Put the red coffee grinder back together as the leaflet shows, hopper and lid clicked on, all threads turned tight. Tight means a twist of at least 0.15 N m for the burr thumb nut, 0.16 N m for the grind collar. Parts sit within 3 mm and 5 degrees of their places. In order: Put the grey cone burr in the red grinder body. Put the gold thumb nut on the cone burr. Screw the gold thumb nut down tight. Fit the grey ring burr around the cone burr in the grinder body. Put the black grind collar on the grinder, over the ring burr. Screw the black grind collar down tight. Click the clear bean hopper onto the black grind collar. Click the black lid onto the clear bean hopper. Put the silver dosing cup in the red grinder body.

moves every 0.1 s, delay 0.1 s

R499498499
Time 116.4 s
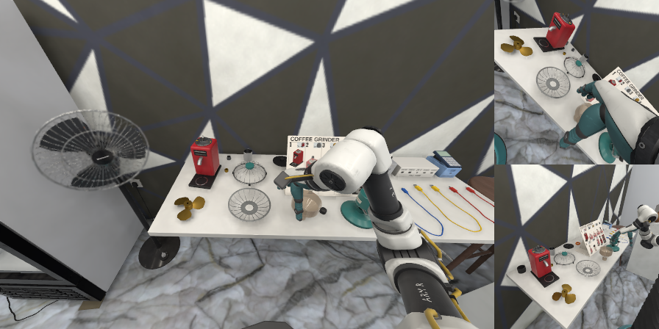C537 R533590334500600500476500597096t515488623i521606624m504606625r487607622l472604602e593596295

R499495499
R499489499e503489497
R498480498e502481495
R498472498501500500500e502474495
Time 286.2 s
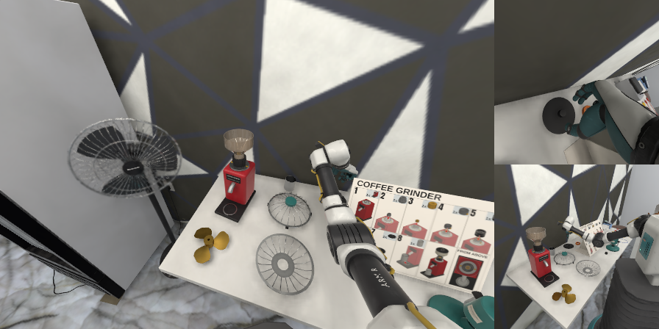C537 R608630394499600500593501537050t515514625i523579625m506580625r490540566l479539560e568601308

R513538498500509499500
R505530498501506499500
R500516499501503500500
hold
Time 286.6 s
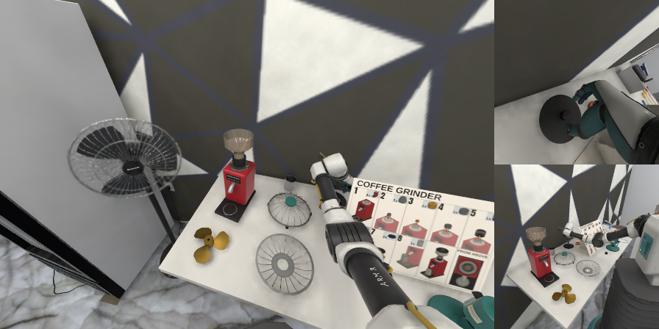C537 R612643394500600500596500529050t515514625i523579625m506580625r490540566l479539560e566600308

hold
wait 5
R500497499
hold
hold
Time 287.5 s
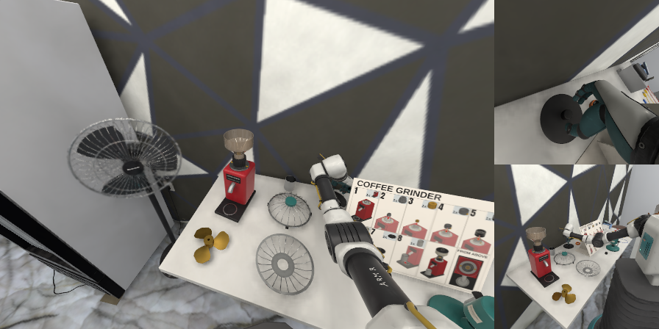C537 R612643394500600500596500529050t515514625i523579625m506580625r490540566l479539560e566600308

hold
R499506498t500505500i500495500m500495500
R498514498
R498519498t500506500i500495500m500495500
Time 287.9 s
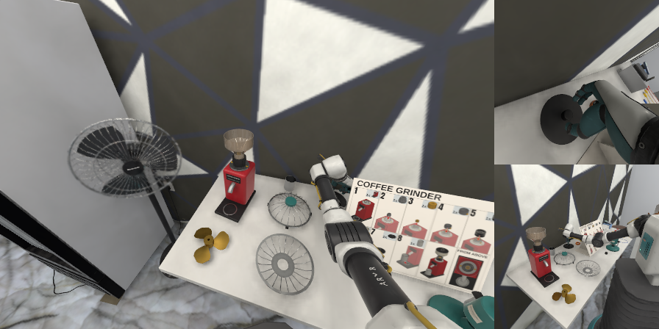C537 R612646394500600500596500529043t515518625i523575625m506576625r490540566l479539560e566601308

R499516499500500499500t500505500i500495500m500495500
R499510499t500505500i500495500m500495500
Rt500505500i500495500m500495500
Rt500505500i500495500m500495500
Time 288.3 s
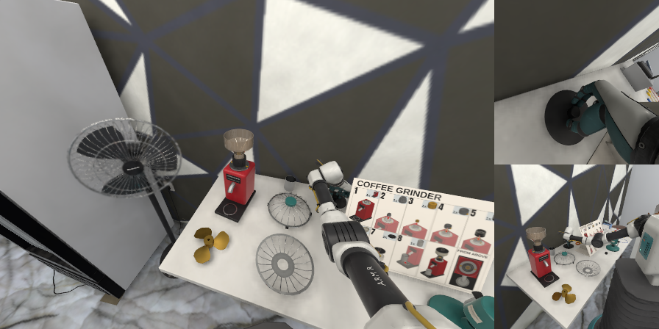C537 R612652394500600500596500529031t515524625i523569625m506570625r490540566l479539560e564601309

Rt500505500i500495500m500495500
Rt500506500i500495500m500495500
Rt500506500i500495500m500495500
Rt500503500i500495500m500495500
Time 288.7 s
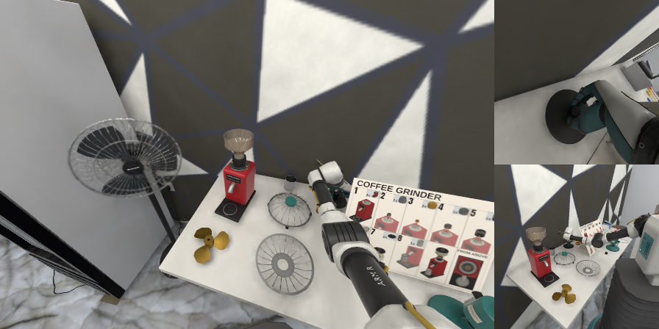C537 R612651394501600500596500529020t515529625i524563626m506564626r490540566l479539560e564601309

Rt500505498i500498499m500498499
Rt501514495i499495498m500495497r500500498l500500498
Rt502522492i499492497m500492496r500500497l501500497
Rt502522493i498490497m499490496r500500497
Rr500500497l501501497
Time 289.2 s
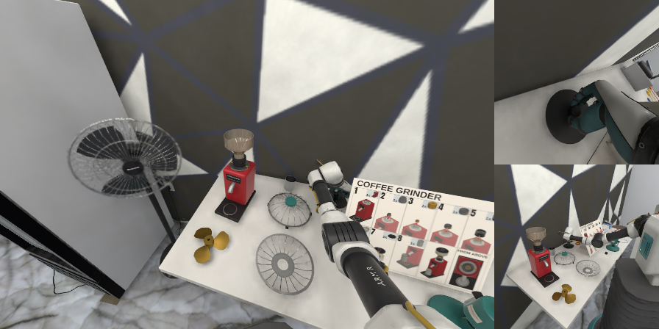C537 R612652394501600500596500529018t516531624i524563625m507564625r490540564l479539558e564601309

Rr500500497
Rr500500497l500500498
Rr500500497l500500498
R499491498
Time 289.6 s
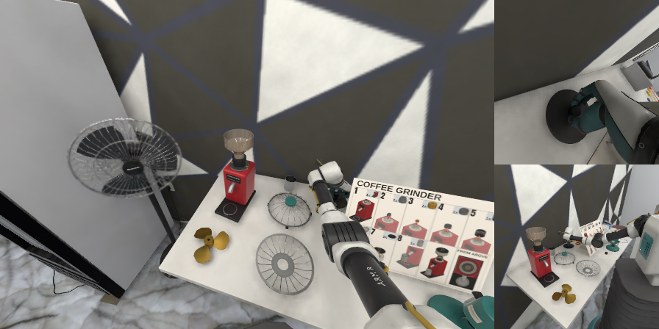C537 R612651394501600500596500529017t516531624i523563625m506563625r490540560l479540555e564601309

R499480498r500501497l500501498
R496465500
R491454502
R484447504t501520493i499489496r499501499l500501499
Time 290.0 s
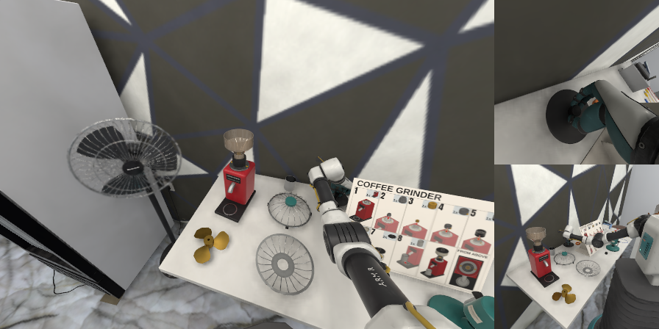C537 R611643394500600500596500529017t516531624i523563625m506563625r490541557l479541552e565600309

R479446505
R473446507
R470449508r500501499
R467452508
